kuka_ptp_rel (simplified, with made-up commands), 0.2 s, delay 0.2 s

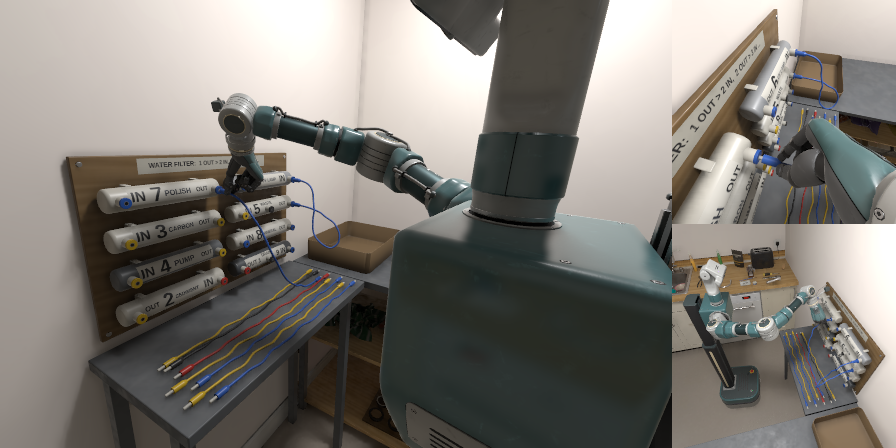R joints 109 26 -92 69 68 -96 137, 713 -148 365, 50 27 -82, 8 -96 -26, 0, tips 11 39 125, 16 57 127, 7 44 70, -10 41 62, -21 40 56. Torso joints 693. Base. Camera 10 314 505, 58 -77 -27, -79 -61 5

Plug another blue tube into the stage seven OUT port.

PTP_REL {A1 -0.10, A2 -0.29, A3 0.00, A4 -0.24, A5 -0.07, A6 0.03, A7 0.06}
GRIP(0.1)
